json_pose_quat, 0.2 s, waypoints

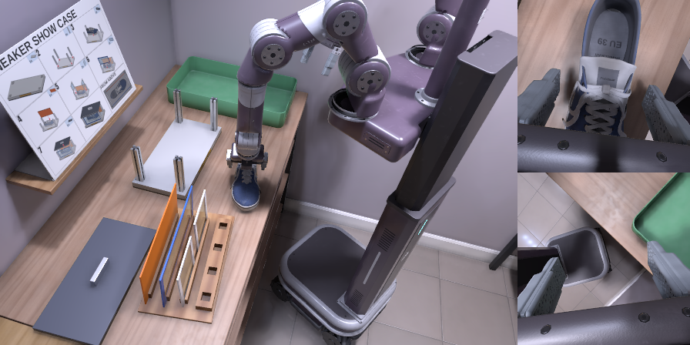R 352 -31 280, -2 43 -90, 99 -12 -7, 94. L 297 322 79, 31 -33 -89, -72 -70 1, 94. Base. Camera -346 988 993, 46 -52 -71, -70 -71 7
{"right": {"position": [0.352, -0.031, 0.280], "rotation": [0.173, -0.734, -0.642, -0.140], "gripper": 0.094}, "left": {"position": [0.297, 0.322, 0.079], "rotation": [0.092, 0.896, -0.379, 0.211], "gripper": 0.094}, "base": [0.000, 0.000, 0.000]}

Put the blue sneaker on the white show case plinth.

{"right": {"position": [0.352, -0.031, 0.279]}, "left": {"position": [0.299, 0.323, 0.031], "rotation": [0.090, 0.897, -0.377, 0.211]}, "base": [0.000, 0.000, -0.001]}
